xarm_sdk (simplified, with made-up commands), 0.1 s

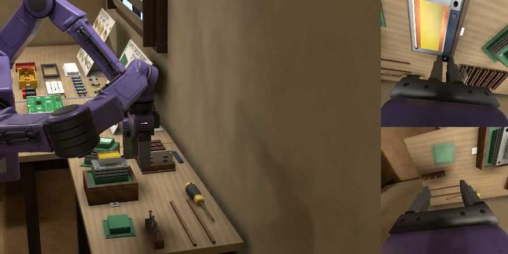R 429 -205 975, 0 0 -100, 2 100 0, 72. L 446 43 881, 0 0 -100, 2 100 0, 15. Base. Camera 120 -1618 1591, 28 90 -35, 96 -29 2
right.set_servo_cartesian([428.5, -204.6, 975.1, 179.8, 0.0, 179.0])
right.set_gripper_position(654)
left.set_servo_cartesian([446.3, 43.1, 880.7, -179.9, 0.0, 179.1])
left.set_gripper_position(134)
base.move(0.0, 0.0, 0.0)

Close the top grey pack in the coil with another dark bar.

right.set_servo_cartesian([428.3, -204.4, 975.2, 179.8, 0.0, 179.0])
left.set_servo_cartesian([445.9, 43.1, 880.2, -179.9, 0.0, 179.6])
left.set_gripper_position(234)
